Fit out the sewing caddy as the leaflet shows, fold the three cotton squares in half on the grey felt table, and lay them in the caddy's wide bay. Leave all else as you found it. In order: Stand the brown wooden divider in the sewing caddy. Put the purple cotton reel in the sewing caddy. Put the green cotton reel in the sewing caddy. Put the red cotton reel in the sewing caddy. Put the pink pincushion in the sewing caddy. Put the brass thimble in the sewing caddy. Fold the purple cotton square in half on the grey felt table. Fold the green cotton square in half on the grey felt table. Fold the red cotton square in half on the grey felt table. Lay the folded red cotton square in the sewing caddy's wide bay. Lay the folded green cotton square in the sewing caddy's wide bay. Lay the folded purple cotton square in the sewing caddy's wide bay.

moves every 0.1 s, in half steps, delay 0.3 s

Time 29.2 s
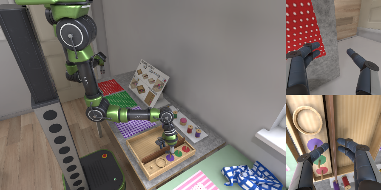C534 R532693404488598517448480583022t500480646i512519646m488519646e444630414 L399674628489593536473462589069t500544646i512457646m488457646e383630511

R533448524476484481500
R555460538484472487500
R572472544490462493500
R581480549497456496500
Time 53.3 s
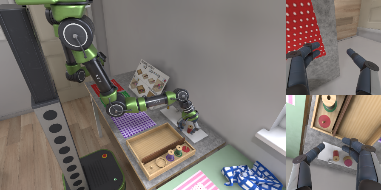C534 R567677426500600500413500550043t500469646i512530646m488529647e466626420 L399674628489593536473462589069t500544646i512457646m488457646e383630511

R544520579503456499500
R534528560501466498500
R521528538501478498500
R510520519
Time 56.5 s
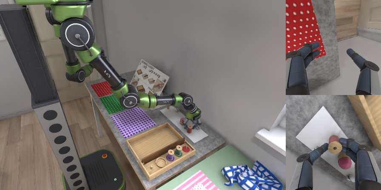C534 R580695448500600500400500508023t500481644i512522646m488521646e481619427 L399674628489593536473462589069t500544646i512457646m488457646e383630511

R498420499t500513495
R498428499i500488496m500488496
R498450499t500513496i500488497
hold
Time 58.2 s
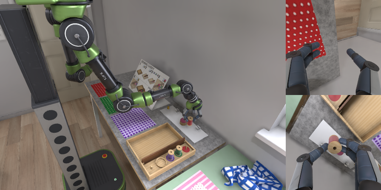C534 R574671441500600500402500521024t500481644i512522646m488521646e474623424 L399674628489593536473462589069t500544646i512457646m488457646e383630511

R478490430500550500500
R480494431500550500500
R480498431499550502500
R480502431499550502500
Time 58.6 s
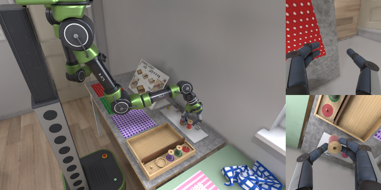C534 R571668429500600501412500548023t500481644i512521646m488521646e471624421 L399674628489593536473462589069t500544646i512457646m488457646e383630511

R480506431499552502500
R480516435498550499500
R480532438498546499500
R484546453498534499500
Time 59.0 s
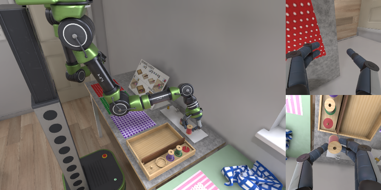C534 R568668418500600501429499570023t500481644i512521646m488521646e471624419 L399674628489593536473462589069t500544646i512457646m488457646e383630511

R489556469499522502500
R494550486
hold
R498514499
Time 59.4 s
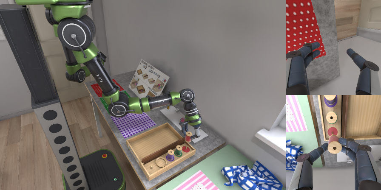C534 R565673409500600500447500585023t500481644i512521646m488521646e470625417 L399674628489593536473462589069t500544646i512457646m488457646e383630511

hold
hold
Rt500511497m500490497
R498500499
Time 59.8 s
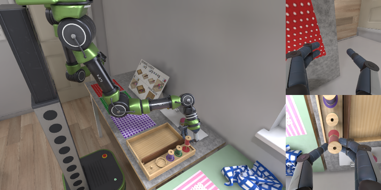C534 R565678408499600500450499586023t500481644i512521646m488521646e470625417 L399674628489593536473462589069t500544646i512457646m488457646e383630511

R499510497504500502500
R498520495507500504500
R498530495t500510497i500491497m500491497
R499534497
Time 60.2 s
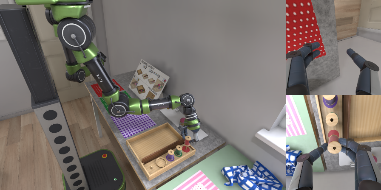C534 R565679408499600500450499586024t500480645i512521646m488521646e470625417 L399674628489593536473462589069t500544646i512457646m488457646e383630511

R498538499i500492497m500492497
R498536499t500509497m500492498
R498534499
R498530499t500510497
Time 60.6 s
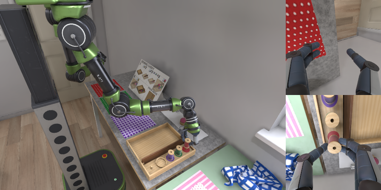C534 R565683408498600503450496586024t500480645i512521646m488521646e471624417 L399674628489593536473462589069t500544646i512457646m488457646e383630511

R498520499
R497512501
hold
hold
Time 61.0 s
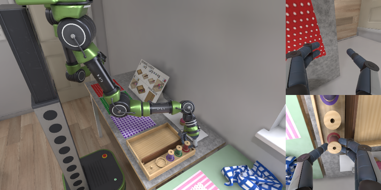C534 R565689408498600503450496586024t500480645i512521646m488521646e471624417 L399674628489593536473462589069t500544646i512457646m488457646e383630511

R498500499
hold
Rt500505499i500496499m500496499
Rt500499500i500499500m500499500
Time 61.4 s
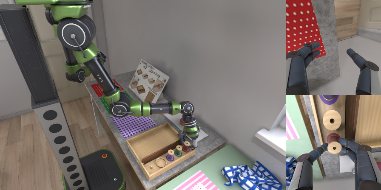C534 R565690408498600503450496586024t500480645i512521646m488521646e471624417 L399674628489593536473462589069t500544646i512457646m488457646e383630511

Rt500498500i500501500m500501500
Rt500497500i500503500m500503500
Rt500497500i500504500m500504500
Rt500493500i500507500m500507500
Ri500505500m500505500
Rt500495500i500503500
hold
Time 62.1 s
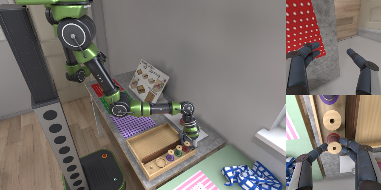C534 R565690408498600503450496586030t500477645i512524646m488524647e471624417 L399674628489593536473462589069t500544646i512457646m488457646e383630511

hold
R498486499
R498464499
R499446511499494497500t500491500i500509500m500509500
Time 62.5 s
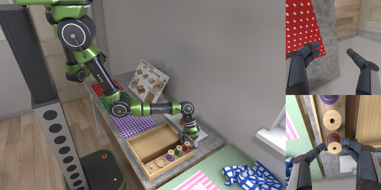C534 R565690408498600503450496586041t500470645i512529646m488528647e471624417 L399674628489593536473462589069t500544646i512457646m488457646e383630511

R500438530496484495500
R505446552494472495500m500508500
R506460571496462495500
R509472583496454498500
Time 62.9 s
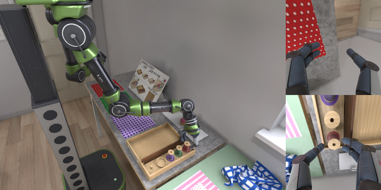C534 R565685409499600503448497586049t500466645i512533646m488532647e471624417 L399674628489593536473462589069t500544646i512457646m488457646e383630511

R510482589498450499500t500499500
R511488591500448500500
R511490591501450498500
R510494593501450498500
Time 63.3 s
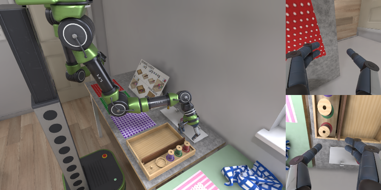C534 R566679420500600500432500573059t500462645i512537646m488537647e469625419 L399674628489593536473462589069t500544646i512457646m488457646e383630511

R510496593501450498500
R510500593500448500500
R511504596502448501500
R511508596502448501500
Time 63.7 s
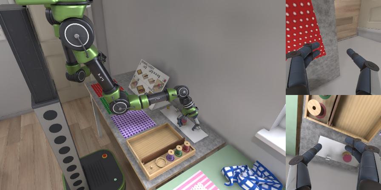C534 R568677435501600500414501551059t500461645i512537646m488538647e469625422 L399674628489593536473462589069t500544646i512457646m488457646e383630511

R513508597503450499500
R511512596501450498500
R510516598501450498500
R509522586501456498500
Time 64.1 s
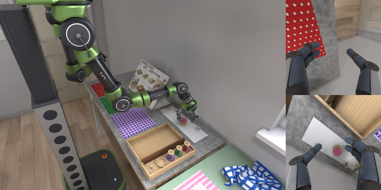C534 R571678450500600500403500525059t500461645i512537646m488538647e471624426 L399674628489593536473462589069t500544646i512457646m488457646e383630511

R508532567502466501500
R505530543502478501500
R501522521
R500510509501494498500
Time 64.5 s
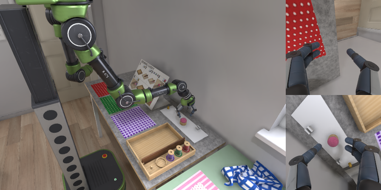C534 R573681465500600500400500499059t500461645i512538646m488538647e475621430 L399674629489593536473462589069t500544646i512457646m488457646e383630511

R499502502
hold
hold
R501514498
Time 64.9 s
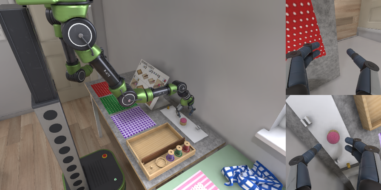C534 R573685469500600500400500491059t500461645i512538646m488538647e477620432 L399674629489593536473462589069t500544646i512457646m488457646e383630511

R501528498502502501500
R501540498
R501544498
R499544497500500500500
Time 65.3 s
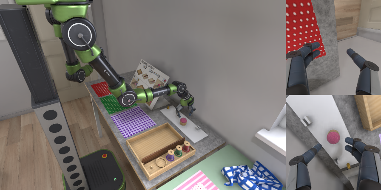C534 R573686469500600500400500491059t500461645i512538646m488538647e477620432 L399674628489593536473462589069t500544646i512457646m488457646e383630511

R498544499
R498540499
R498534499
R498524499
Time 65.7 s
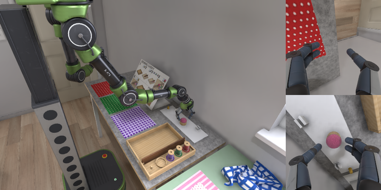C534 R574693469500600500400500492059t500461645i512538646m488538647e479619433 L399674629489593536473462589069t500544646i512457646m488457646e383630511

hold
hold
Rt500504500i500496500m500496500
Rt500512500i500488500m500488500
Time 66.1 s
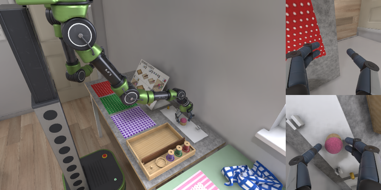C534 R574698469500600500400500491059t500461645i512538646m488538647e480618434 L399674629489593536473462589069t500544646i512457646m488457646e383630511

Rt500512500m500488500
Rt500503500i500498500m500498500
Rt500511497i500492498m500492498
Rt500521493i500484496m500484496
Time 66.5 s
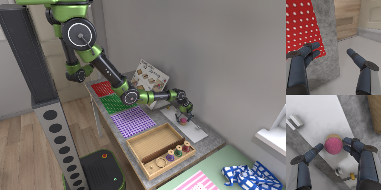C534 R574699469500600500400500491046t500468645i512531646m488531647e480618434 L399674628489593536473462589069t500544646i512457646m488457646e383630511

R499494497t500527490i500478494m500478494
R499478497t500524491m500479494
R499458497t500525491i500478494
R498436499t500524492i500479494
R498422499t500523492i500480494m500480494
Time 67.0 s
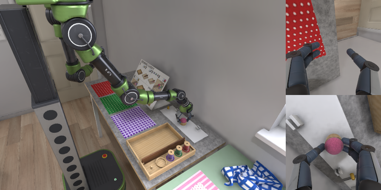C534 R574699469500600500400500491038t500473644i512528646m488528646e480618434 L399674628489593536473462589069t500544646i512457646m488457646e383630511

R498420499m500481494
R498428499t500522493i500481495
R498450499
hold
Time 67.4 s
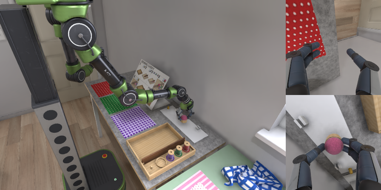C534 R574691469500600500400500492038t500473644i512528646m488528646e478619433 L399674628489593536473462589069t500544646i512457646m488457646e383630511

hold
R499496497
hold
hold
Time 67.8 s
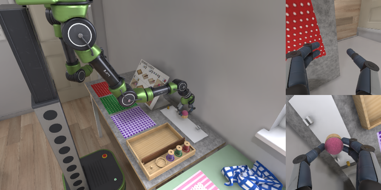C534 R574682469500600500400500492038t500473644i512528646m488528646e477620432 L399674628489593536473462589069t500544646i512457646m488457646e383630511

hold
R484482487500502500500
R468466474500506500500
R455458452500520500500
R448462435500532500500
